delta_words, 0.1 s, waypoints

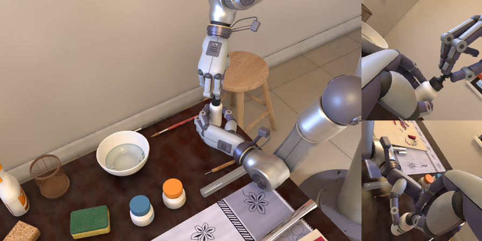R 46 720 812, -2 100 3, -36 2 -93, 10, tips 18 39 135, 24 66 137, 6 66 136, -11 28 70. L 42 790 809, -2 6 100, 99 12 1, 30, tips 16 -28 136, 25 -75 137, 6 -74 138, -14 -72 134. Camera 901, -5 71 70, 100 7 0

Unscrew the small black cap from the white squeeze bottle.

R right 1 down 1 tipnear 1 cw 20 tipleft 1 close 2t500502499i500500500m500500500r500500499 L up 1 away 1 ccw 1 close 14t501470490i501514496m500513494r498505499
